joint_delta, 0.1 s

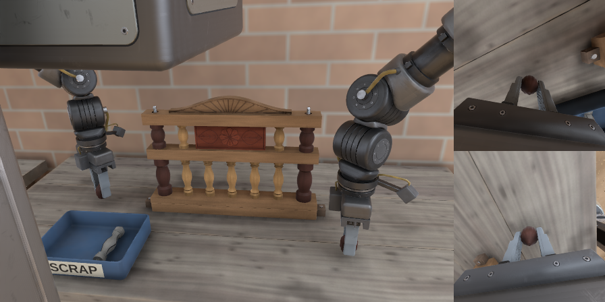R joints 64 40 -122 94 -42 -22 -130, 390 -321 39, 0 0 -100, -100 0 0, 30. L joints 64 31 -115 78 -48 -15 107, 471 283 39, 1 0 -100, -51 -86 0, 31. Torso joints 894. Camera -212 -256 495, 88 26 -41, 26 -96 -4

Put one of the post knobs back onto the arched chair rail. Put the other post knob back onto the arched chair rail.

R558525503588451483505470 L526565520636520416529469
